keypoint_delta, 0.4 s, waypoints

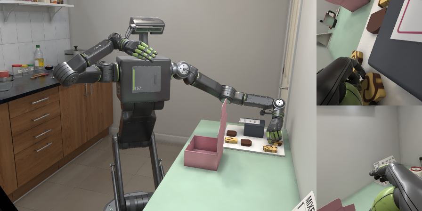R -22 170 1412, 82 57 -12, 12 -37 -92, 96, tips 15 -12 123, 21 106 124, 4 106 125, -13 107 122, -28 104 102. L 651 649 1577, 23 94 -26, 72 1 69, 30, tips 15 -16 110, 16 -78 110, 6 -44 68, -10 -41 60, -21 -41 55. Base. Camera 662, 0 27 96, 100 -2 0

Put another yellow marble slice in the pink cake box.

R499500501501500499501500499 L501504500496500495504500503t500496499i501504499m500499496r500499497l500499497 B500500500
